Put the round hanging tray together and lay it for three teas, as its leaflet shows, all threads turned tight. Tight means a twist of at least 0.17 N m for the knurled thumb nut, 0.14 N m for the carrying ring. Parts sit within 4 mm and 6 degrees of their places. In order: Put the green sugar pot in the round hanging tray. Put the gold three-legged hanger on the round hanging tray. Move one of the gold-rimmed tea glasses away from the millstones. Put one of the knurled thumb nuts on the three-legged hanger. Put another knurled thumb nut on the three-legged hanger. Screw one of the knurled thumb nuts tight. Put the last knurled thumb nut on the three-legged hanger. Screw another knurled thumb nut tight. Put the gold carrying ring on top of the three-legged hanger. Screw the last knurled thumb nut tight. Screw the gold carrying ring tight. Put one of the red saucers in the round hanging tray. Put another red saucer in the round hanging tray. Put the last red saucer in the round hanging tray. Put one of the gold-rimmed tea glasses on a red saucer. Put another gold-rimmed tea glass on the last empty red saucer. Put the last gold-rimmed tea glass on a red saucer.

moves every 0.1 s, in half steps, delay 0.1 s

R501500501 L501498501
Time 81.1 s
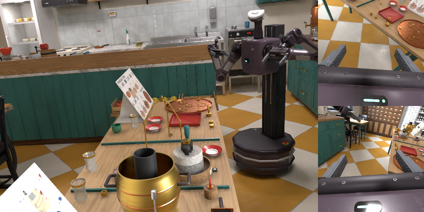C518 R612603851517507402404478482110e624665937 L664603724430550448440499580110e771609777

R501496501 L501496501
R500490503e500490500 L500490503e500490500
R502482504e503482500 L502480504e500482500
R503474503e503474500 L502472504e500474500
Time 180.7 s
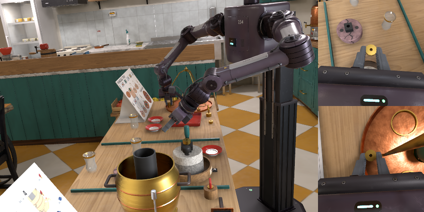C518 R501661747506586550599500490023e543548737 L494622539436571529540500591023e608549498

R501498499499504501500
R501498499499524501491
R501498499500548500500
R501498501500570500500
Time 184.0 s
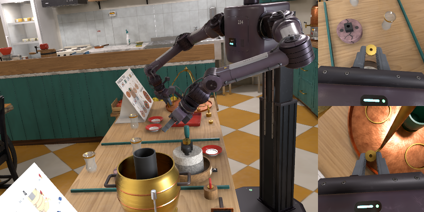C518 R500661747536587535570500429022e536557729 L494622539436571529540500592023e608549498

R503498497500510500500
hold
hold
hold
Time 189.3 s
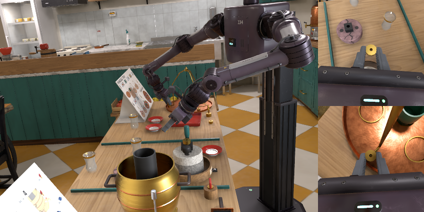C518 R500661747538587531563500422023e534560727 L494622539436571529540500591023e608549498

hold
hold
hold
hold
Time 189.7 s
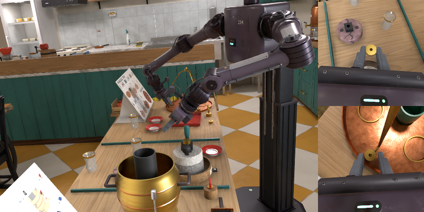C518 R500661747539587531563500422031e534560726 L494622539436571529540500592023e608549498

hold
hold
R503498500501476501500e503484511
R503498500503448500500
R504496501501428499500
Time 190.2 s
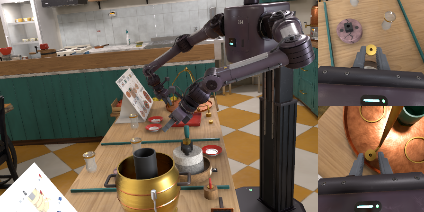C518 R500662747536587534569500427031e535559728 L494622539436571529540500591023e608549498

R504496501500418500500
R503498500500424500500
R504498498500440500485
R501498499500468500500
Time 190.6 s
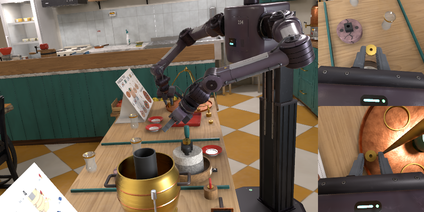C518 R501661747512586549597500476031e542550736 L494622539435571529540500591023e608549498

hold
R500500497499500501500
hold
hold
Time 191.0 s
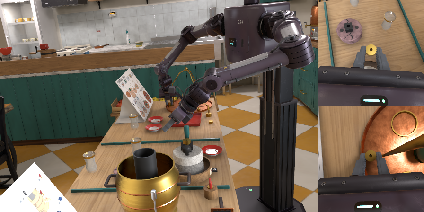C518 R501661747505586550600500490023e544548737 L494622539436571529540500592023e608549498

R501498499500504500491
R501498499500524500500
R501498499499548501500
R501498499499570501500
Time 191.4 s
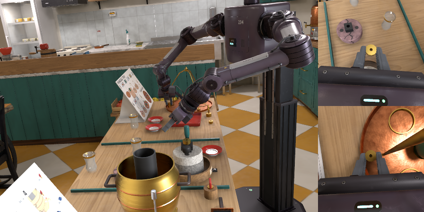C518 R501661747511586549597500477022e542550736 L494622539435571529540500592023e608549498

R500498497500582503500
R500498497501576501500
R501498496501560501510
R501498496500534503509
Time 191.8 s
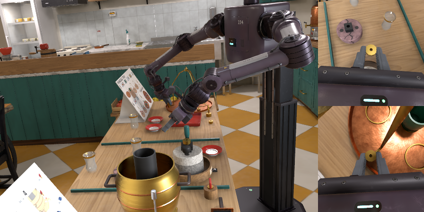C518 R501661747536586536570500429022e535558729 L494622539436571529540500591023e608549498

hold
hold
hold
hold
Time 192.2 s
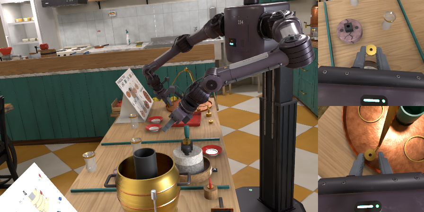C518 R500661746538587532563500423031e534560726 L494622539435571529540500592023e608549498

R503498503500496500500
R503498503500476500500
R504498501500452500500
R504498501500430500500
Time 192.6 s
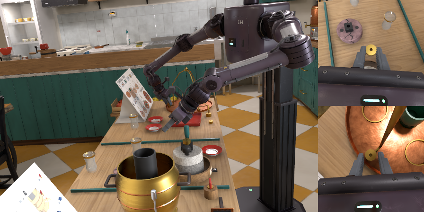C518 R500661747534587537573500432031e535559727 L494622539436571529540500592023e608549498

R504498501501418501500
R506496500501424501500
R504496498500440500485
R501498499500468500500
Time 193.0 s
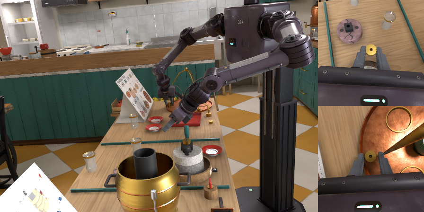C518 R501661747509586550598501481031e542551736 L494622539435571529540500591023e608549498

R500500500500490500500
hold
hold
hold
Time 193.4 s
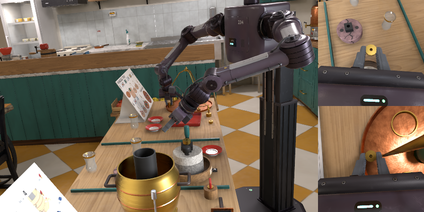C518 R501661747505586550600500490023e544548738 L494622539436571529540500591023e608549498

R503498500500504500491
R501498499500524500500
R501498499499548501500
R500498500499570501500
R501498499499582501500
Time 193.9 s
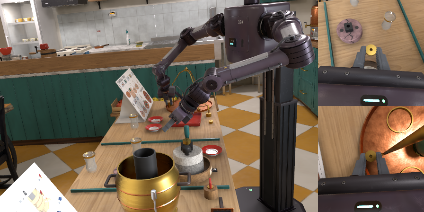C518 R501661747514586549596500472022e542551735 L494622539435571529540500592023e608549498

R500498497501576501500
R500498497501560501510
R501498496500534503509
hold
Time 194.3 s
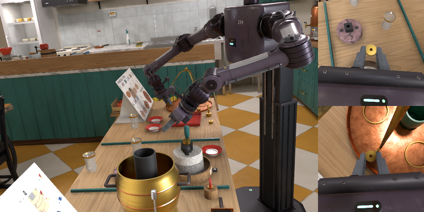C518 R501661747538586534567500426022e535560727 L494622539436571529540500591023e608549498

hold
hold
R504498501500500500500
R503498503500496500500
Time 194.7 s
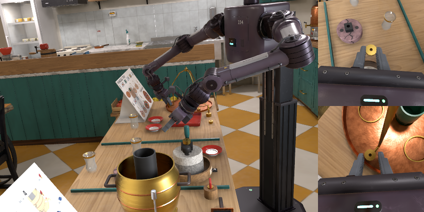C518 R500661746538587532564501423031e534560726 L494622539435571529540500592023e608549498

R501498501500476500500
R504498501500452500500e515476525
R504498501501430501500
R503496500501418501500
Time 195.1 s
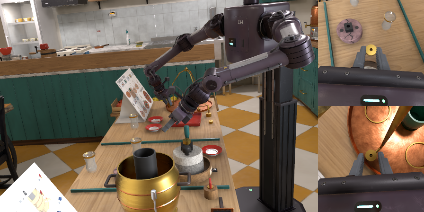C518 R500662747532586539577500436031e536557729 L494622539436571529540500592023e608549498

R504498498500424500500
R504498498500440500485
R503498500500468500500
R500498500500490500500
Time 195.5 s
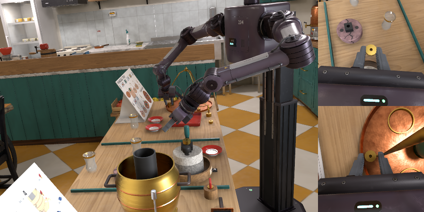C518 R501661747507586550599500486031e543549737 L494622539435571529540500592023e608549498

hold
hold
hold
R503500500500504500491
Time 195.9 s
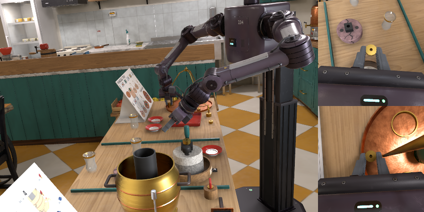C518 R501661747505586551600500491023e544548738 L494622539436571529540500591023e608549498

R501500499500524500500
R501500499499548501500
R501500499499570501500
R500500497499584501500
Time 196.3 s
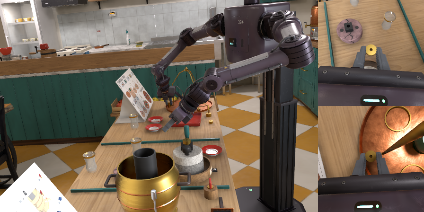C518 R501661747517586548594500466022e541551735 L494622539435571529540500592023e608549498

R500500497499576501500
R500500497499560501510
R500500497499534501509
hold
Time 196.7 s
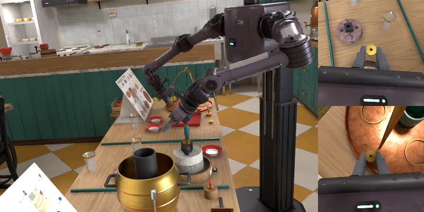C518 R501661747539586533565500424022e534559727 L494622539436571529540500591023e608549498

hold
hold
R504496498
R504496498
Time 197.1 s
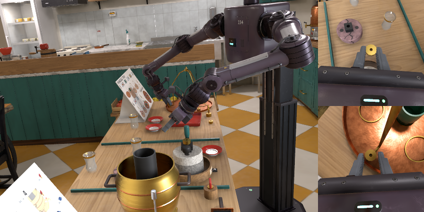C518 R500662747539587532564500423031e534560726 L494622539436571529540500592023e608549498

hold
hold
R503498500501478501500
R501498501501452501500
R503498503500428500500
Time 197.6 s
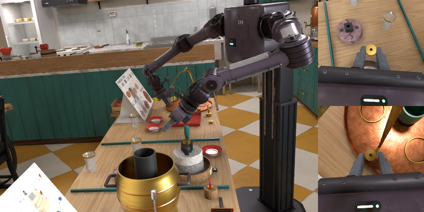C518 R500662747536587535569500427031e535559728 L494622539436571529540500592023e608549498

R504498501500416500500
R504498498500424500500
R503498500500442500485
R503498500500468500500
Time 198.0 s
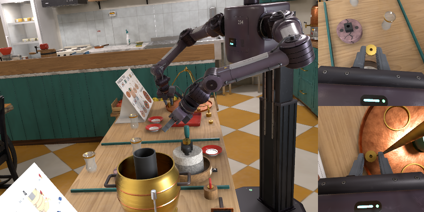C518 R501661747512586549597500476031e542551736 L494622539435571529540500591023e608549498

R501498499
hold
hold
hold
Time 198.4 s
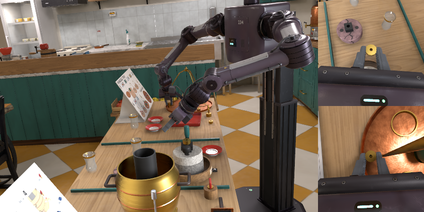C518 R501661747505586550599500490023e544549738 L494622539436571529540500592023e608549498

R501498499500504500491
R501498499500524500500
R500498500500548500500
R500498500501570501500e463536463
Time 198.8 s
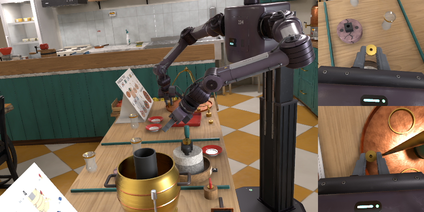C518 R501661747512586549597500477022e543550737 L494622539435571529540500592023e608549498

R499498499500582503500
R500498497500576503500
R500498497501560501510
R500498497501534501509
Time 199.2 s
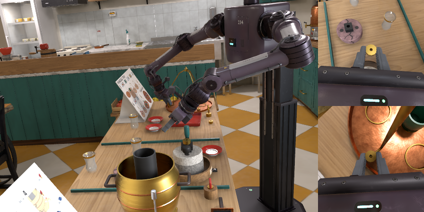C518 R501661747536586535570500429022e535558729 L494622539436571529540500591023e608549498

hold
hold
R504498498499496501500
R504498501500476500500
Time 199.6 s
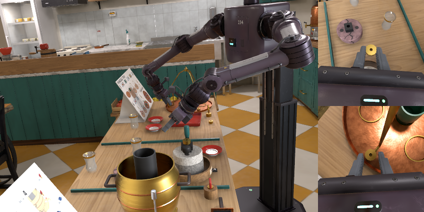C518 R500662747539586532563501423031e533560725 L494622539435571529540500592023e608549498

R504498501500452500500
R503496503500430500500
R504496501501418501500
R504498498501424501500
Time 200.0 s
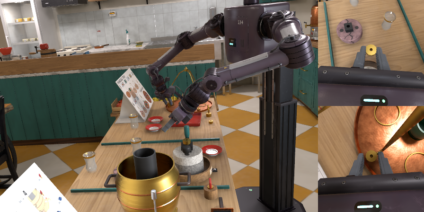C518 R500661747523586545589500455031e538555731 L494622539436571529540500591023e608549498

R504498498500442500485
R503498500500468500500
hold
hold
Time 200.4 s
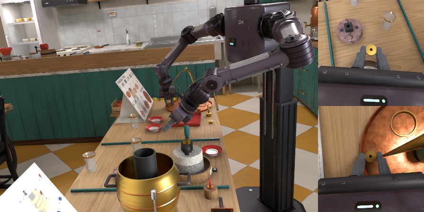C518 R501661747505586551599500490023e544548737 L494622539435571529540500592023e608549498

hold
hold
R501500499499504499491
R501500499499522501500
R501500499499546501500
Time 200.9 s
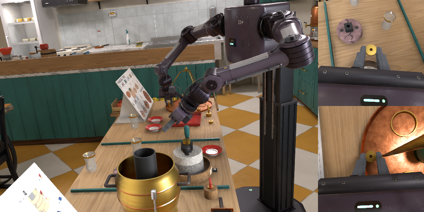C518 R501661747506586550599500488023e543549737 L494622539435571529540500592023e608549498

R501500499499570501500
R500500497499584501500
R500500497499576501500
R500500497499560501510
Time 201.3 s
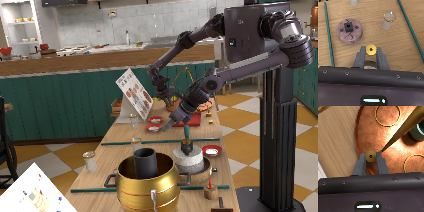C518 R501661747529586542582500443022e537556731 L494622539435571529540500592023e608549498

R500500497500534503509
hold
hold
R501498499500500500500
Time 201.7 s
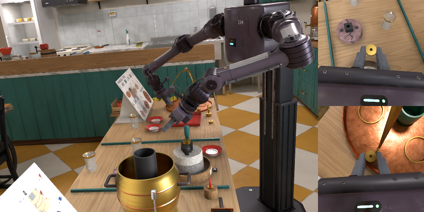C518 R500661747539587532563500422031e534560726 L494622539436571529540500591023e608549498

hold
R503496500500496500500
R503496500501476501500
R504498501501452501500
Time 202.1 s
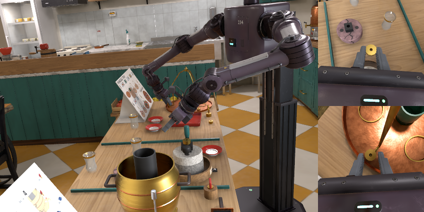C518 R500661747539586532564500423031e534560726 L494622539436571529540500592023e608549498

R504498501500430500500
R504498501500416500500
R506498500500424500500
R504498498500442500485
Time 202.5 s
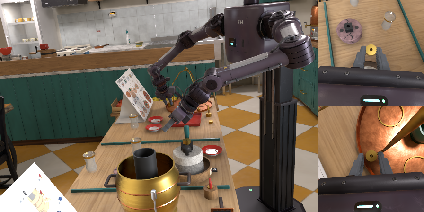C518 R500662747518586547593501463031e540553734 L494622539435571529540500591023e608549498

R501498499500468500500
R501498499500490500500
hold
hold
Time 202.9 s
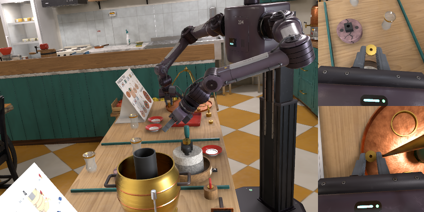C518 R501661747505586551599500490023e544549738 L494622539435571529540500592023e608549498

hold
R503498500499504501491
R501498499499524501500
R501498499500548500500
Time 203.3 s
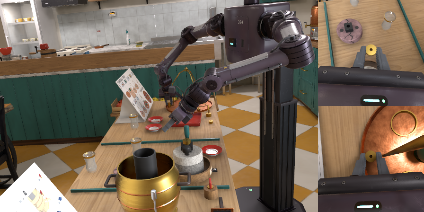C518 R501661747507586550599500486022e544549738 L494622539435571529540500592023e608549498

R500500500500570500500e460538461
R499498499499582501500
R500498497500576503500
R500498497501560501510
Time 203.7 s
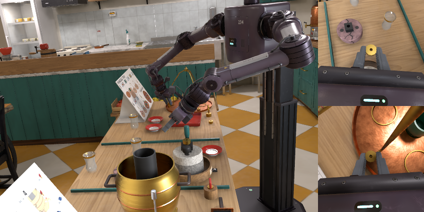C518 R501661747532586539578500437022e537556731 L494622539436571529540500592023e608549498

R500498497501534501509
hold
hold
R503498500
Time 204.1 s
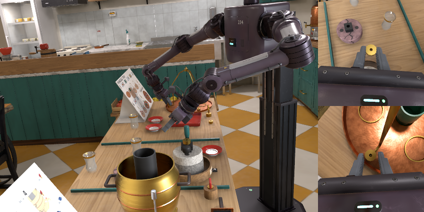C518 R500661747539586532563500422031e533560725 L494622539436571529540500592023e608549498

hold
hold
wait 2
R503498500499476501500
R503498500497450500500
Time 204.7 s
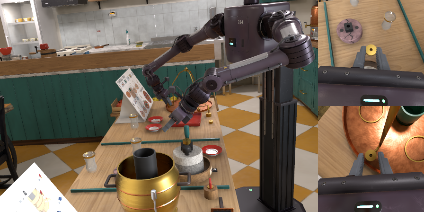C518 R500662747539586532563501423031e533560726 L494622539435571529540500592023e608549498

R504496501500428500500
R504496501500416500500
R504498498499424501500
R504498498499442501485
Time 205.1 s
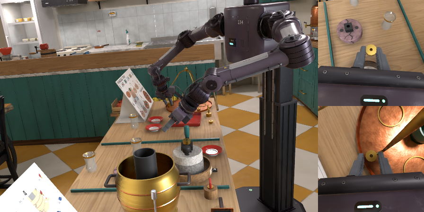C518 R500661747519587546593500463031e540553734 L494622539435571529540500591023e608549498

R503498500500468500500
hold
hold
hold
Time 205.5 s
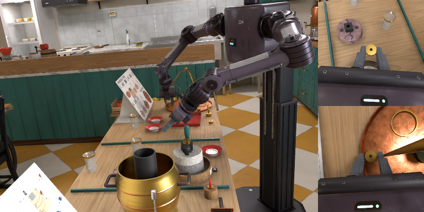C518 R501661747505587549600500490023e544548738 L494622539435571529540500592023e608549498

hold
R503498500500504500491
R503498500500524500500
R501498499500548500500
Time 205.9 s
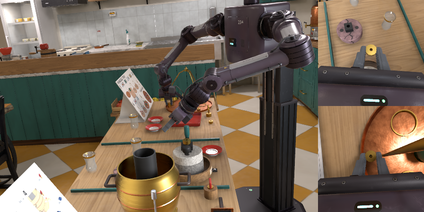C518 R501661747507587549599500486022e544548738 L494622539435571529540500592023e608549498

R501498499500570500500
R500498497500582500500
R500498497500576500500
R500498497500560500510
